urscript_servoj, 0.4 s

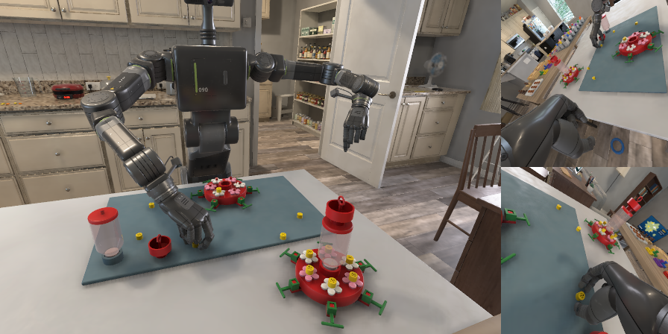R joints 69 29 -83 55 100 -46 -42, 607 -156 26, 0 0 -100, 56 83 -1, 26, tips 15 26 125, 24 68 125, 6 67 125, -10 40 66, -21 39 59. L joints 36 85 -41 100 108 -55 -40, 413 413 164, 0 -1 -100, -70 71 -1, 16, tips 15 -25 125, 15 -69 125, 6 -43 74, -10 -41 65, -22 -39 60. Torso joints 328. Base. Camera 1160 -195 462, -87 29 -39, 31 95 2
servoj([1.2032, 0.5072, -1.4448, 0.9642, 1.7507, -0.7962, -0.7277]) # right
rq_move(186) # right
set_thumb([0.015, 0.026, 0.125]) # right
set_index([0.024, 0.068, 0.125]) # right
set_middle([0.006, 0.067, 0.125]) # right
set_ring([-0.010, 0.040, 0.066]) # right
set_little([-0.021, 0.039, 0.059]) # right
servoj([0.6345, 1.4873, -0.7085, 1.7495, 1.8933, -0.9621, -0.7025]) # left
rq_move(212) # left
set_thumb([0.015, -0.025, 0.125]) # left
set_index([0.015, -0.069, 0.125]) # left
set_middle([0.006, -0.043, 0.074]) # left
set_ring([-0.010, -0.041, 0.065]) # left
set_little([-0.022, -0.039, 0.060]) # left
set_torso([0.328])
set_base([0.000, 0.000, 0.0000])

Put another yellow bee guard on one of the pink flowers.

servoj([1.2011, 0.5079, -1.4447, 0.9652, 1.7498, -0.7937, -0.7276]) # right
rq_move(215) # right
set_thumb([0.015, 0.032, 0.125]) # right
set_index([0.024, 0.063, 0.125]) # right
set_middle([0.006, 0.062, 0.125]) # right
set_little([-0.022, 0.039, 0.059]) # right
set_index([0.014, -0.069, 0.125]) # left
set_middle([0.006, -0.044, 0.074]) # left
set_ring([-0.010, -0.041, 0.066]) # left
set_little([-0.021, -0.039, 0.059]) # left
set_base([0.000, 0.000, 0.0002])
